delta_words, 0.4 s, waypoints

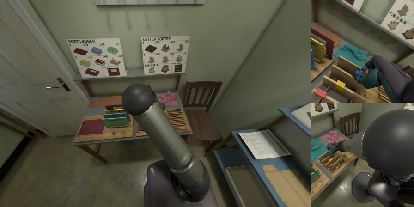R -48 681 542, -20 97 11, -14 -14 98, 2, tips 16 35 125, 16 59 126, 6 44 64, -10 42 58, -22 41 52. Base. Camera 867, 0 75 67, 100 0 0

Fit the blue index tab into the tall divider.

R down 6 near 2 tipnear 1 cw 2 tipleft 4 close 1t501508498i501491498m500500500r500500500l501499501 B500500500
